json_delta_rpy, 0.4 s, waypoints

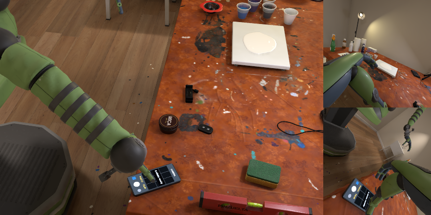R 734 -293 84, 35 25 -90, -53 85 3, 88, tips 15 -11 143, 23 92 144, 6 93 144. L 562 372 220, 70 -39 -60, -62 -75 -24, 118, tips 15 27 141, 23 -110 144, 6 -110 144. Camera 873 -955 953, -10 72 -69, 99 16 2

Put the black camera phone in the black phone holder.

{"right": {"position": {"x": 25.5, "y": 10.0, "z": -71.6}, "rotation": {"roll": 0.0, "pitch": 0.2, "yaw": 0.3}, "thumb": {"thumb_x": 0.0, "thumb_y": 0.2, "thumb_z": 0.3}, "index": {"index_x": -0.1, "index_y": 0.0, "index_z": 0.0}, "middle": {"middle_x": 0.0, "middle_y": 0.2, "middle_z": 0.0}}, "left": {"position": {"x": 0.0, "y": 0.2, "z": -0.1}, "rotation": {"roll": 0.0, "pitch": -0.1, "yaw": 0.0}}}
